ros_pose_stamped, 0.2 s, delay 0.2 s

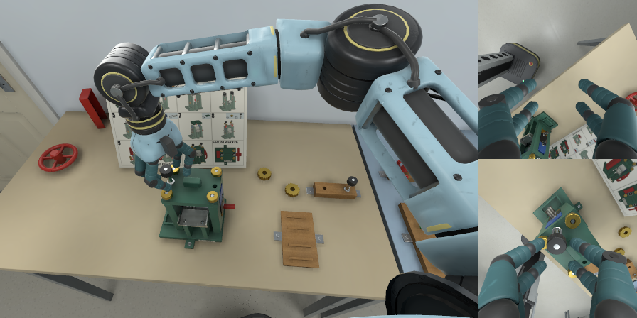R 436 38 1082, -8 -4 -100, 52 -85 0, 33, tips 18 -24 131, 19 25 131, -19 24 131, -19 -24 131. L 335 399 1128, -1 -1 -100, 87 50 -1, 56, tips 19 36 131, 19 -36 131, -19 -36 131, -19 36 131. Base. Camera 126 -18 1486, 60 -17 -78, -28 -96 0
right_pose: {position: {x: 0.4358, y: 0.0381, z: 1.0817}, orientation: {x: 0.961, y: 0.272, z: -0.043, w: 0.011}}
right_gripper: {position: 0.0328}
right_thumb: {thumb_x: 0.0183, thumb_y: -0.0242, thumb_z: 0.1311}
right_index: {index_x: 0.0186, index_y: 0.0248, index_z: 0.1309}
right_middle: {middle_x: -0.0186, middle_y: 0.0240, middle_z: 0.1309}
right_ring: {ring_x: -0.0186, ring_y: -0.0243, ring_z: 0.1309}
left_pose: {position: {x: 0.3346, y: 0.3993, z: 1.1281}, orientation: {x: -0.502, y: -0.865, z: 0.004, w: 0.001}}
left_gripper: {position: 0.0560}
left_thumb: {thumb_x: 0.0188, thumb_y: 0.0360, thumb_z: 0.1307}
left_index: {index_x: 0.0186, index_y: -0.0362, index_z: 0.1308}
left_middle: {middle_x: -0.0186, middle_y: -0.0364, middle_z: 0.1312}
left_ring: {ring_x: -0.0186, ring_y: 0.0357, ring_z: 0.1309}
base: {forward: 0.0000, left: 0.0000, turn_left: 0.000}

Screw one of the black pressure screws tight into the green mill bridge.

right_pose: {position: {x: 0.4530, y: 0.0301, z: 1.0814}, orientation: {x: 0.672, y: 0.740, z: -0.032, w: 0.031}}
right_gripper: {position: 0.0324}
right_thumb: {thumb_x: 0.0183, thumb_y: -0.0242, thumb_z: 0.1312}
right_index: {index_x: 0.0186, index_y: 0.0244, index_z: 0.1309}
right_middle: {middle_x: -0.0186, middle_y: 0.0236, middle_z: 0.1305}
right_ring: {ring_x: -0.0186, ring_y: -0.0243, ring_z: 0.1305}
left_pose: {position: {x: 0.3345, y: 0.3993, z: 1.1280}, orientation: {x: -0.502, y: -0.865, z: 0.004, w: 0.001}}
left_gripper: {position: 0.0564}
left_thumb: {thumb_x: 0.0188, thumb_y: 0.0362, thumb_z: 0.1307}
left_index: {index_x: 0.0186, index_y: -0.0365, index_z: 0.1309}
left_middle: {middle_x: -0.0186, middle_y: -0.0365, middle_z: 0.1309}
left_ring: {ring_x: -0.0186, ring_y: 0.0366, ring_z: 0.1308}
